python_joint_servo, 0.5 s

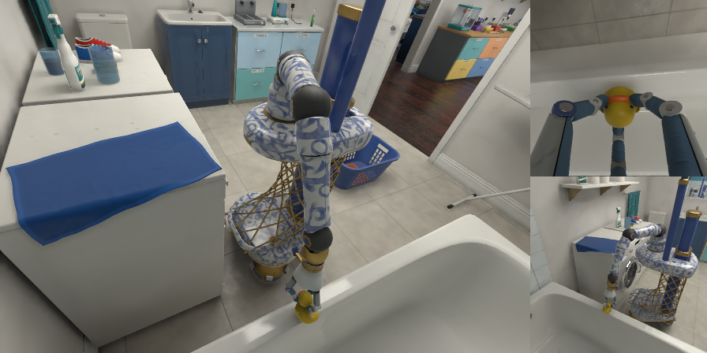R joints -64 79 11 75 -28 16 -53, 240 540 605, 4 21 -98, -81 57 9, 36, tips 0 -25 146, 23 13 146, -24 13 146. Torso joints 532. Camera 587 747 1388, -41 -63 -66, -88 45 12
arm.servo_j([-1.111, 1.381, 0.189, 1.305, -0.490, 0.279, -0.930])
arm.gripper.move(0.036)
arm.move_thumb(0.000, -0.025, 0.146)
arm.move_index(0.023, 0.013, 0.146)
arm.move_middle(-0.024, 0.013, 0.146)
torso.move(0.532)

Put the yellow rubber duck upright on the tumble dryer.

arm.servo_j([-1.035, 1.082, 0.226, 1.575, -0.476, 0.316, -0.955])
arm.gripper.move(0.021)
arm.move_thumb(0.000, -0.020, 0.144)
arm.move_index(0.015, 0.010, 0.144)
arm.move_middle(-0.015, 0.009, 0.143)
